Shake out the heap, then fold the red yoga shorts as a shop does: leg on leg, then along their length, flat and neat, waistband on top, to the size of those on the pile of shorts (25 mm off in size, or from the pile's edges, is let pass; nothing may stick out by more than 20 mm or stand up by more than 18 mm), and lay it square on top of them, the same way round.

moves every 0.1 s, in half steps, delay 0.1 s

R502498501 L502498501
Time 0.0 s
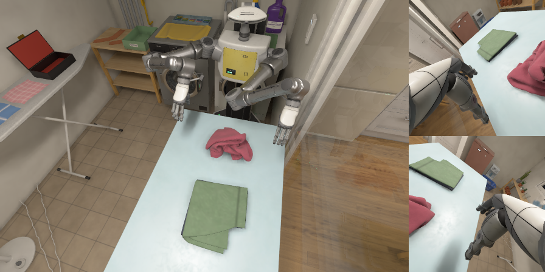C552 R462693439500600500463500407103t509490633i525612635m507613635r489613631e411668521 L581698402500600500538500593104t509510633i525388635m507387635r489387631e534692460

R502494501 L504496502
R504484502e501490498 L504486502e500488500
R504472502e501474498 L504472502e500474500
R503458503e501464498 L501458503e500462500
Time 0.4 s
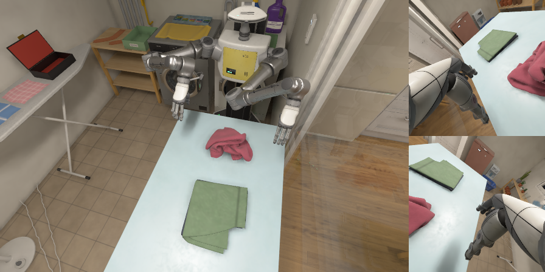C552 R462691439500600500463500407103t509490633i525612635m507613635r489613631e411667521 L581696401500600500538500593104t509510633i525388635m507387635r489387631e534691460

R501448503e502460496 L501450503e501458498
R502450501e502460496 L502452501e501458498
R502458501e502462496 L504456502e503462499
R504458502e501460498 L502456501e500460500
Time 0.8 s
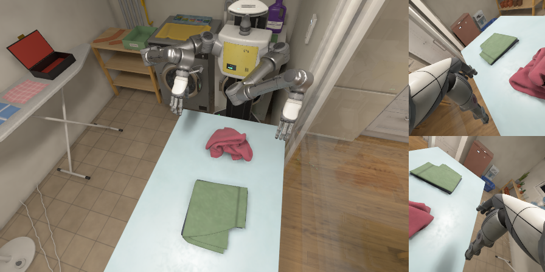C552 R462681439500600500463500407103t509490633i525612635m507613635r489613631e412658521 L581687402500600500538500593104t509510633i525388635m507387635r489387631e534682460

R504456502e501460498 L502458501e500460500
R504460502e502464496 L501462503e499464502
R502460501e501464498 L503462503e502466501
R502458501e501462498 L504458502e500462500
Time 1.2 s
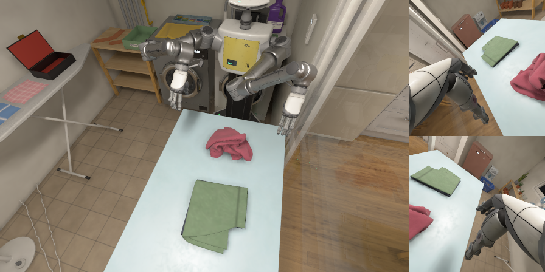C552 R462673439500600500463500407103t509490633i525612635m507613635r489613631e412650520 L581678402500600500538500593104t509510633i525388635m507387635r489387631e534674460

R501458503e501464498 L504458502e500460500
R503458503e501464498 L502458501e500462500
R504458502e502464496 L501458503e500462500
R502462501e502466496 L501464503e500466500
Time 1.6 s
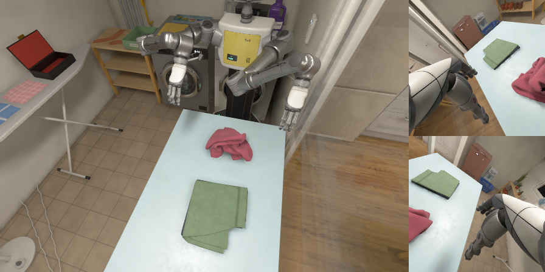C552 R462664439500600500463500407103t509490633i525612635m507613635r489613631e412641521 L581670402500600500538500593104t509510633i525388635m507387635r489387631e535665460

R502466501e501470498 L504468502e500470500
R502468501e501472498 L504468502e502472501
R504468502e501470498 L502468501e501470503
R503476503e501476498 L502478501e498476506
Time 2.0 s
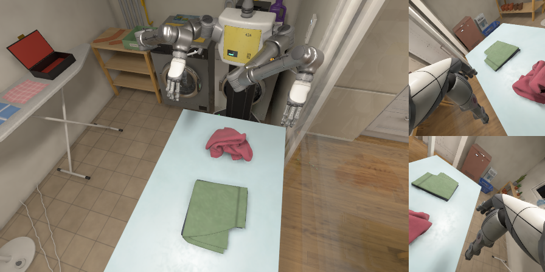C552 R462657439500600500463500407103t509490633i525612635m507613635r489613631e412634521 L581662402500600500538500593104t509510633i525388635m507387635r489387631e535658460

hold
hold
hold
hold
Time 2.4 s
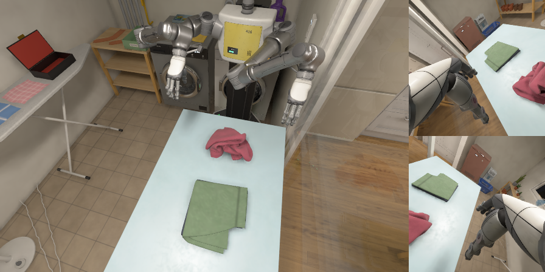C552 R462656439500600500463500407103t509490633i525612635m507613635r489613631e411631521 L581661402500600500538500593104t509510633i525388635m507387635r489387631e534655460

hold
hold
L504492500497500501500
L508484490494498500500e510506491
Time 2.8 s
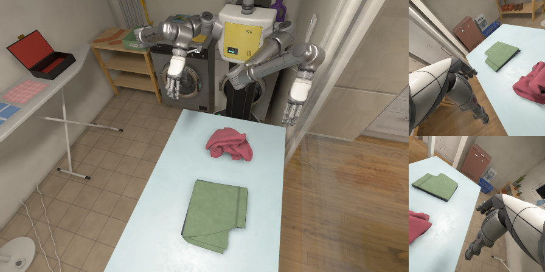C552 R462655439500600500463500407103t509490633i525612635m507613635r489613631e411631521 L581661402500600500538500593104t509510633i525388635m507387635r489387631e534655460

L515470480487494499500e517510485
L519456471481494499500e526514478
L521442465475494498500e532516474
R504498502 L521430459470494499500e541520469
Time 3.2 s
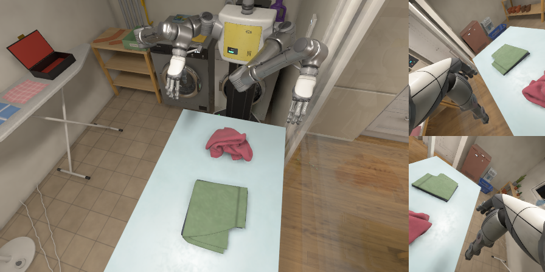C552 R462655439500600500463500407103t509490633i525612635m507613635r489613631e411631521 L583654396501599490534509593104t509510633i525388635m507387635r489387631e537656457

L518420457467494497500e549524466
L509410458464496494500e558530465
L496406462463502491500e567532463
L480408466463506489500e575538464
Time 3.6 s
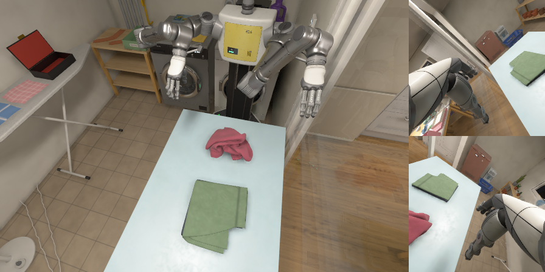C552 R462655439500600500463500407103t509490633i525612635m507613635r489613631e411631521 L586636386506594467532530590104t509510633i525388635m507387635r489387631e547660450

L460418471466512488500e581542466
L436436478470518483500e588544469
L414466484478524480500e595548474
L395504491488528478500e602550479
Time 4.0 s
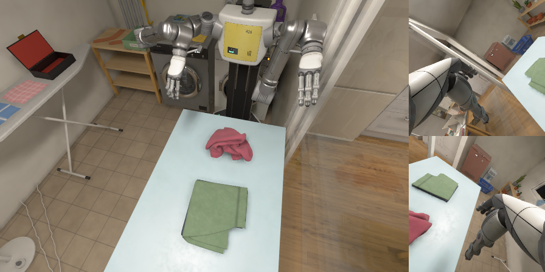C552 R462655439500600500463500407103t509490633i525612635m507613635r489613631e411631521 L576620379513583446544544578104t509510633i525388635m507387635r489387631e564667443

L386548498499532476500e605550487
L368592495500548463500e606552496
L341636493492578445500e603558508
L324670503494594448500e598550510
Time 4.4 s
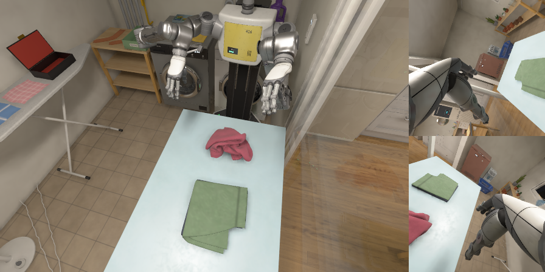C552 R462655439500600500463500407103t509490633i525612635m507613635r489613631e411631521 L550633377517578439574530560104t509510633i525388635m506387635r489387631e585676439

L337682517509584469500e594524504
L375688531527564487500e590500496
L421684539540544497500e589482494
L469670539549526501500e586468490
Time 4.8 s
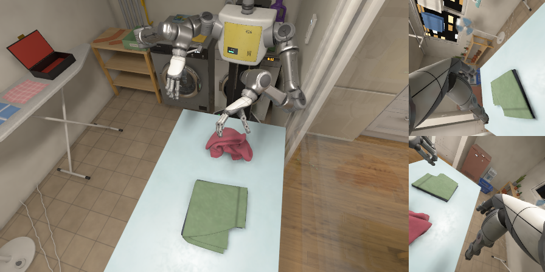C552 R462655439500600500463500407103t509490633i525612635m507613635r489613631e411631521 L518671381502581441599507514104t509510633i525388635m506387635r489387631e604681440

L512652533551512502500e586456490
R523492501 L504510512504504502500 B500500500
L505520509504502500500 B500501499
R515496500
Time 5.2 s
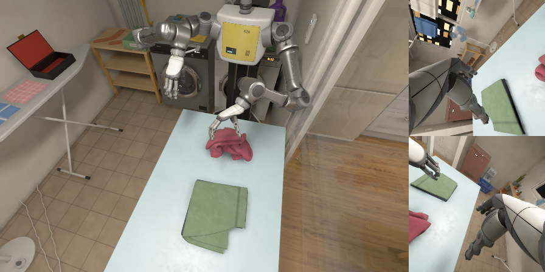C552 R460656439501600500462500407103t509490633i525612635m507613635r489613631e411630521 L513679384499585447599506509104t509510633i525388635m507387635r489387631e610680439

hold
hold
L506498500
Le481510505
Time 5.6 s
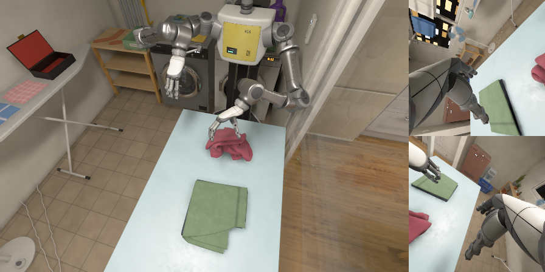C552 R461656439500600500462500407103t509490633i525612635m507613635r489613631e412630520 L513681385499586449600506508104t509510633i525388635m507387635r489387631e609681439

L506498500e475516507
Le475516507
hold
hold
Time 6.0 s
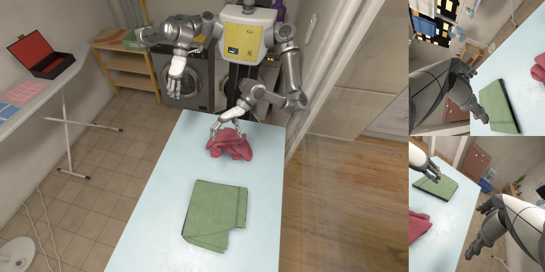C552 R462655439500600500462500407103t509490633i525612635m507613635r489613631e412631521 L514681385499586449599506508104t509510633i525388635m507387635r489387631e607683441

hold
hold
B500499500
B501491500
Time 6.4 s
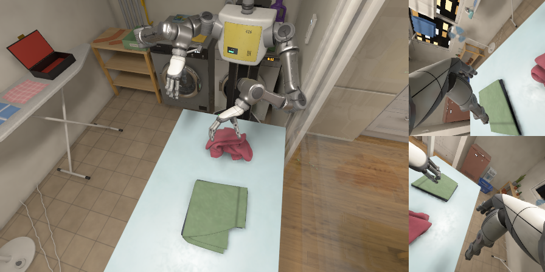C552 R461655439500600500462500407103t509490633i525612635m507613635r489613631e411631521 L513681385499586449600506508104t509510633i525388635m507387635r489387631e606684441

B502478500
B504463501
B506451501
B507443500
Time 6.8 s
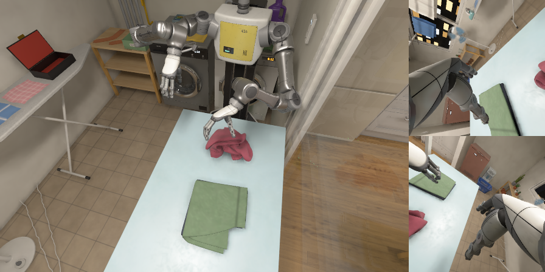C552 R452655442500600500462500407103t509490633i525612635m507613635r489613631e403631523 L504681388499586449599506508104t509510633i525388635m507387635r489387631e598683443

B506439500
B506440500
B506446500
B505456500
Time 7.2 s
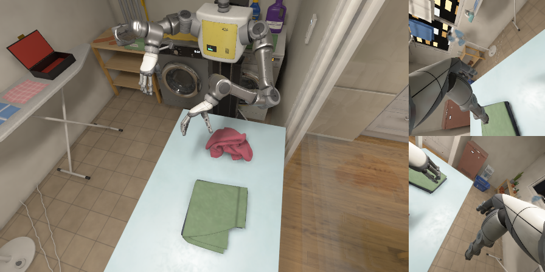C552 R426655449500600500462500407103t509490633i525612635m507613635r489613631e379631530 L478681395499586449600506508104t509510633i525388635m507387635r489387631e574684450

B503468500
B502483500
hold
hold
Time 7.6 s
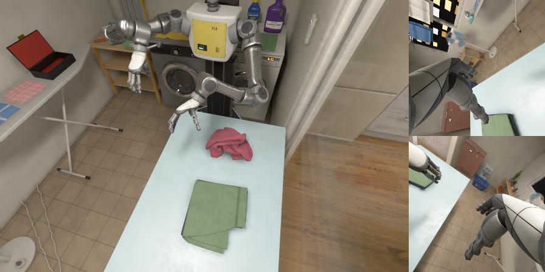C552 R415656452501600500462500407103t509490633i525612635m506613635r489613631e366630533 L466681398500586449600505508104t509510633i525388635m507387635r489387631e560684454

hold
hold
hold
hold
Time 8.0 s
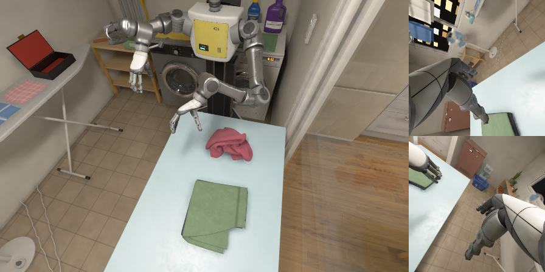C552 R416655452500600500462500407103t509490633i525612635m507613635r489613631e366631534 L468681398499586449599506508104t509510633i525388635m507387635r489387631e560683454

hold
hold
R522512489500498500500t500502501i500498501m500498500r500498500 L520506499504498500500t500498501i500502501m500502500r500502500
R540526477500496500500t501505501i500495501m500494500r500495500 L533516499508498501500t501495501i500505501m500506500r500506500
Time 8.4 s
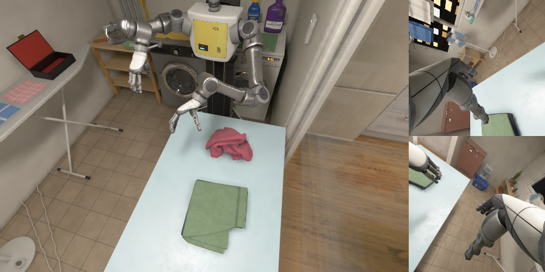C552 R416656452500600500462500407103t509490633i525612635m506613635r489613631e366631534 L468681398499586449599506508104t509510633i525388635m507387635r489387631e560683454

R555538466500494500500t501508500i500492500m500491500r500492500 L545524495511496500500t501492500i500508500m500509500r500509500
R564542461499494502500t502509500i500492499m500490500r500490500 L554530494513496501500t502491500i500508499m500510500r500510500
R571548458500492500500t502510500m500490500r500489500 L559532494515496500500t502490500m500510500r500510500
R577550454498492499500t502510500i500495499m500490500r500489500 L563534494517496501500t502490500i500506499m500510500r500510500
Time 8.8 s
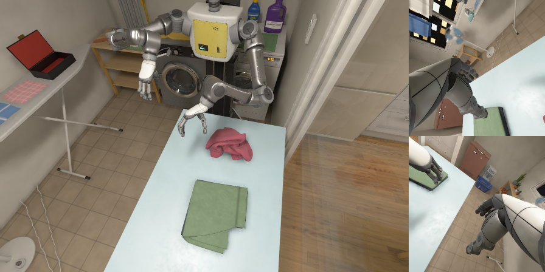C552 R428664444500600501466500406084t510500634i525601636m506602635r489602631e371634525 L478687397500590457599505512084t510499634i525399636m506398635r489398631e567686455

R579556450498492499500t502510500i500493500m500490500r500490500 L565536494517494501500t502490500i500507500m500510500r500510500
R582558449497492501500t502510500i500490500m500489500r500490500e559540440 L570538494517494501500t502490500i500510500m500511500r500510500
R582558449497492501500t501504500i500489500m500495500r500495500e562542443 L570538494520494499500t501496500i500506500m500505500r500505500
R583558450498490499500t501504500i500495500m500496500r500496500e568538446 L570538494520494499500t501496500i500505500m500504500r500504500
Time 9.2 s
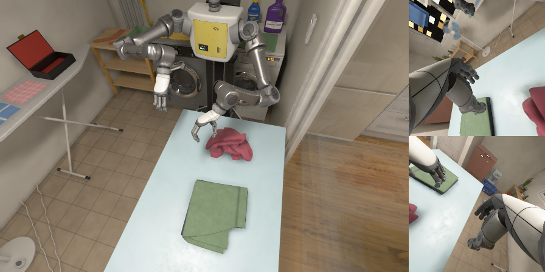C552 R444676433500600500472500404060t512513634i525591635m506588635r489589631e382640513 L492695396501595468599504516060t512487634i525409635m506412635r489411631e576688459

R581556451498490499500t500499500i501500500m500499500e565534453 L566536493517494501500t500501500i500501500m500501500
R576554453498492499500t500507500i500497500m500497500e565532458 L562536495517496501500t500492500i500505500m500503500
R570550457498494499500t500501500i500498500m500499500e563530463 L558532496515496500500t500499500i500502500m500501500
R564546461498494499500t500503500i500498500m500499500e561524467 L554528496513494499500t500497500i500502500m500501500
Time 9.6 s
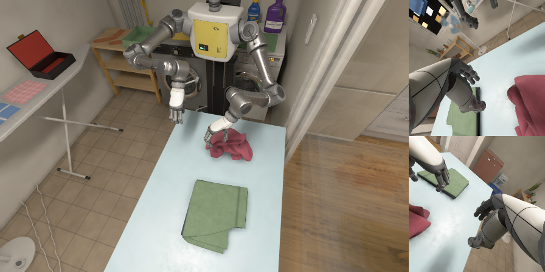C552 R461688423500600501478501402052t513517634i525586635m506586635r489586631e396647502 L505704395502598481598502520053t513483634i525413635m506414635r489414631e585690462

R555538466498494499500t500499500e554524475 L545524497512496498500t500502500
R542530472498494499500 L538520498511498500500
R523516486t500499500 L520510499506498500500
L506502502
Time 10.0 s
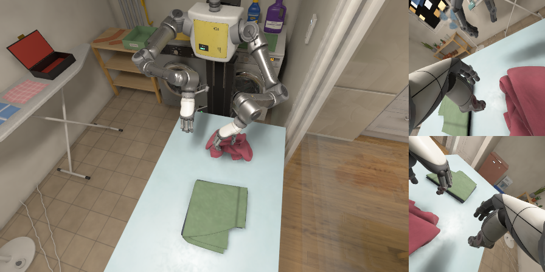C552 R472696415500600501483501402052t513517634i525586635m506585635r489586631e408651496 L515709394502599490597501522053t513484634i525414635m506415635r489414631e590690464

R497498503
hold
hold
hold
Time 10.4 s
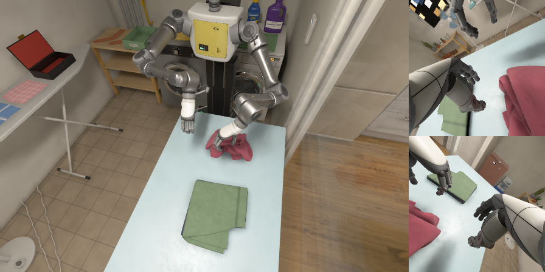C552 R472697415500600500483500402053t513516634i525586635m506585635r489586631e408652496 L515709394502599490597500523053t513484634i525414635m506415635r489414631e591690464

hold
R498496506 L498496504
hold
hold
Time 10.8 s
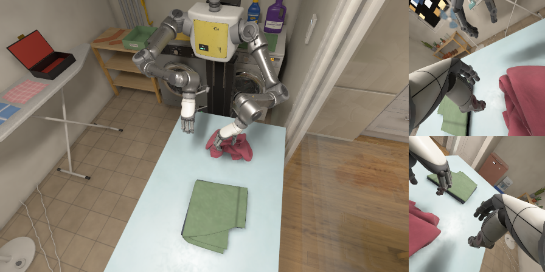C552 R472696415500600500483500402053t513516634i525586635m506585635r489586631e408652496 L515709394502599490597500523053t513484634i525414635m506415635r489414631e591690464

L498498504
hold
R504504500t501503500i500497500m500496500r500496500 L501502503502500501500t500497500i500503500m500502500r500503500
R514514493t500504500i500498500m500499500 L506510500504502500500t500494500
R523524486500498500500t501515498i499492499m500496499 L514518497508504501500t500499500i500501500m500501500r500501500
